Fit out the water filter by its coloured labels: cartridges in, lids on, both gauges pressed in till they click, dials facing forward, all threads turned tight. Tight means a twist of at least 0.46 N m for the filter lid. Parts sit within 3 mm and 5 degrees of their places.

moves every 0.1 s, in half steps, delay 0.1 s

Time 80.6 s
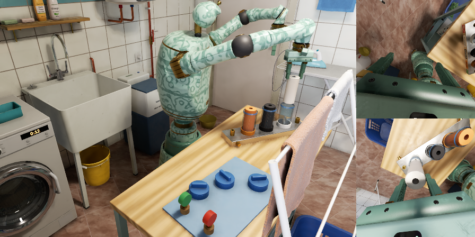C528 R638603535500600500400500499051e569560518 L646597632500600500465500406110e612554696

R498524499
R496554498501500498500
R496574498
R496580500
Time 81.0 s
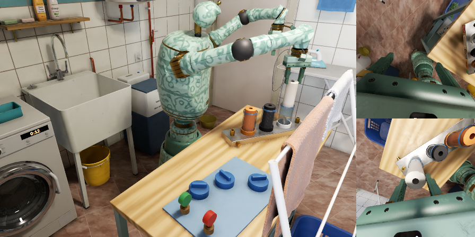C528 R638611535500600500400500499051e569564515 L646597632500600500465500406110e612554696

R497580501
R499578502
R498564499
R498546499
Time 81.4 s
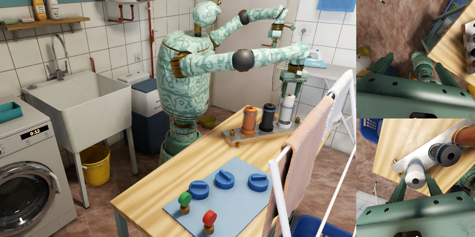C528 R638629535500600500400500499051e570573510 L646597632500600500465500406110e612554696

R497532501
R499524502
R499512502
hold
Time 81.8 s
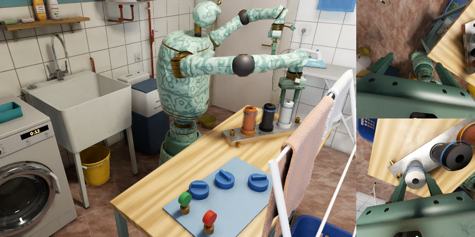C528 R638636535500600500400500499051e570578509 L646597632500600500465500406110e612554696

R498498499
hold
hold
hold
R499498502500500500515
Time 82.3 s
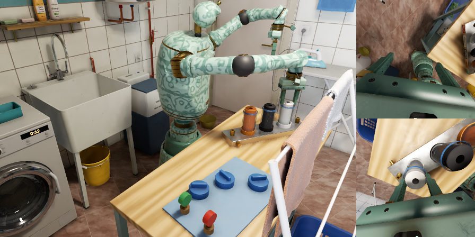C528 R638636535500600500400500499051e570578509 L646597632500600500465500406110e612554696

hold
hold
R498500499
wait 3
R495476493
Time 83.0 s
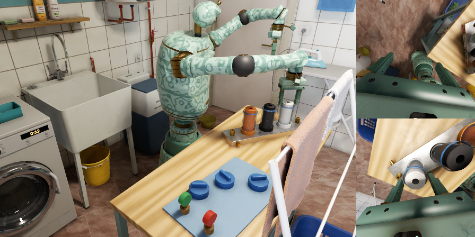C528 R638636535500600500400500499066e570578509 L646597632500600500465500406110e612554696

R487458481500502500503
R470466452500504500500
R454488425500506500500
R446502410500508500500
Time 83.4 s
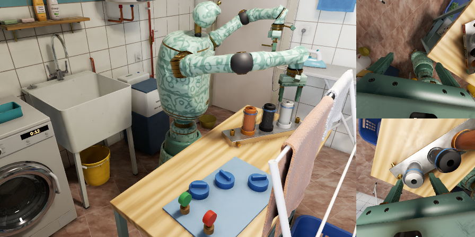C528 R635630530500600500400500500069e566575505 L646597633500600500465500406110e612554696

R446508410500508500505
R447512412499508502500
R447516412499508502500
R446520414500508500500
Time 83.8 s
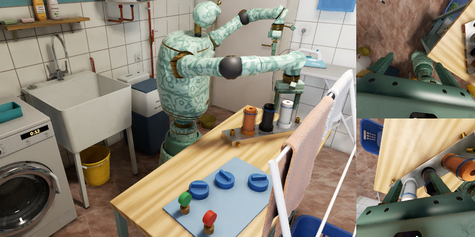C528 R623631510500600500400500506074e553576492 L646597632500600500465500406110e612554696

R448524415500508500504
R449526413499506502500
R449526413499506502500
R448526415500508500500
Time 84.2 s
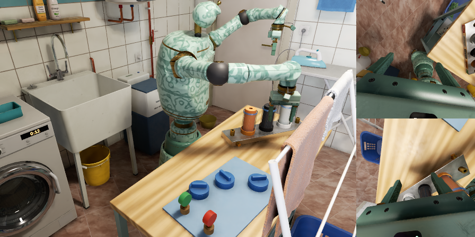C528 R612637490500600500401500512078e540579484 L645597632500600500465500406110e612554696

R448526415500508500505
R449526413500508500500
R449526413500508500500
R450526416499508502500
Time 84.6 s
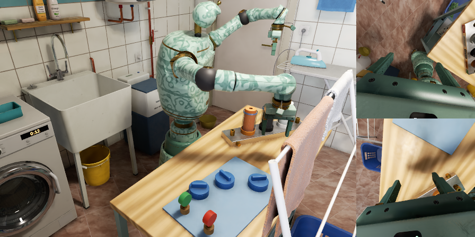C528 R602642474500600501401500517083e529582480 L645597632500600500465500406110e612554696

R450526416497508501504
R449526413498508499500
R449528413500508500500
R449528413500506500500
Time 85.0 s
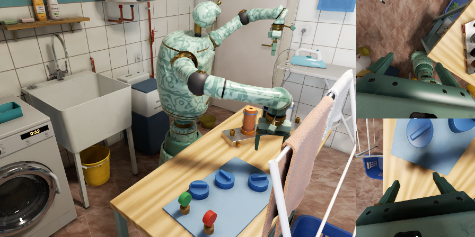C528 R589649452500600500403500523087e522586478 L646597632500600500465500406110e612554696

R452526419498506499503
R461522437497506501500
R473518458
R487512476500502500500
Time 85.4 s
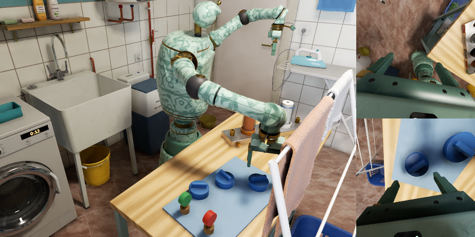C528 R579655435500600501404500528090e521589477 L645597632500600500465500406110e612554696

R494506488
R497502496
hold
R498498499
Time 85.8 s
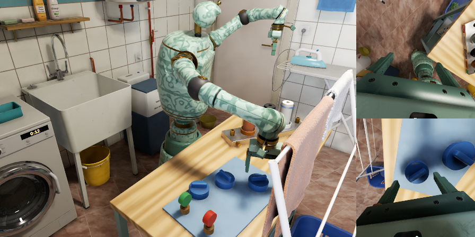C528 R577657431500600501404500529090e523591478 L646597632500600500465500406110e612554696

hold
hold
hold
R496514503498500499500
R492530503
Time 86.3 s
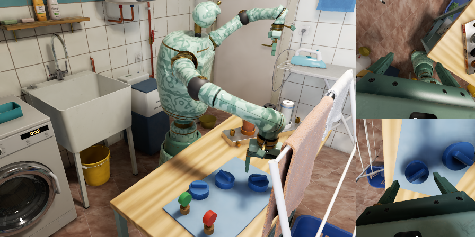C528 R577657431500600501404500529090e523590477 L646597632500600500465500406110e612554696

R493538501
R497540501
R500536500
R500530500
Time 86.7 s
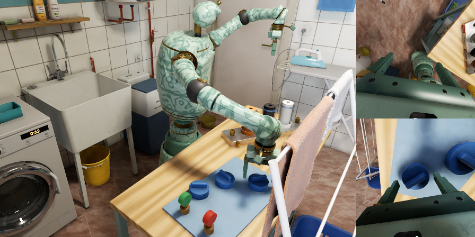C528 R576663431500600500404500529090e522594477 L645597632500600500465500406110e612554696

R499518502
hold
hold
R500498500500500500474
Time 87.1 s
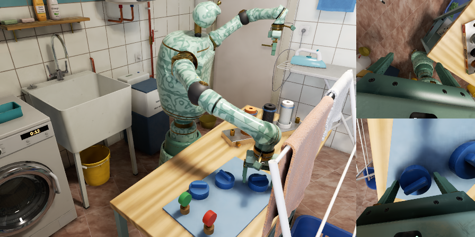C528 R576669431500600500404500529090e523596478 L646597632500600500465500406110e612554696

hold
hold
hold
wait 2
R505474509500498500500
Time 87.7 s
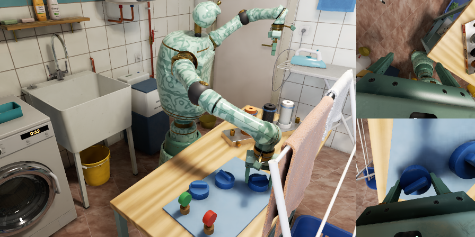C528 R576669431500600500404500529072e523596478 L646597632500600500465500406110e612554696

R511452523500492500500
R526448548500482500500
R542454574500472500500
R550458586500468500500
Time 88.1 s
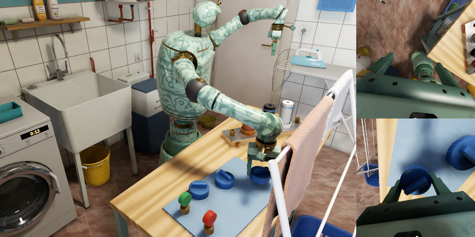C528 R579661437500600500402500522072e520592477 L645597632500600500465500406110e612554696

R551460587502468501500
R551460587502468501500
R551460587500468500500
R550460586500466500500
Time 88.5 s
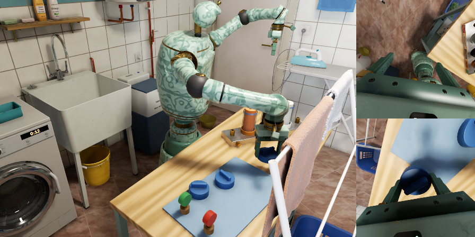C528 R591653456500600499400500498072e522588478 L646597632500600500465500406110e612554696

R550460586502466501500
R550460586502468501500
R551460587500468500500
R551462587500468500500
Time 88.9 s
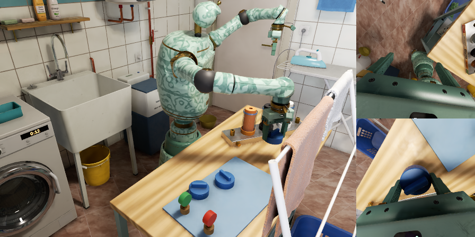C528 R602644475500600500404500473072e530583480 L646597632500600500465500406110e612554696

R551460587501468498500
R550460586503468499500
R549462583502468501500
R550466584500468500500
